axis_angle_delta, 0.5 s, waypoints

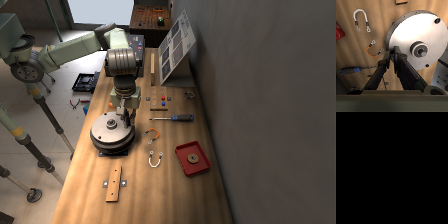R 626 -324 118, 0 -1 -100, -97 25 0, 8. Camera 649 -766 636, 18 66 -73, 98 -19 7

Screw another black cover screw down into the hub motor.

position: 0.4 -0.6 0.0; rotation: 0.00 -0.01 -1.00 68.1; gripper: 0.5
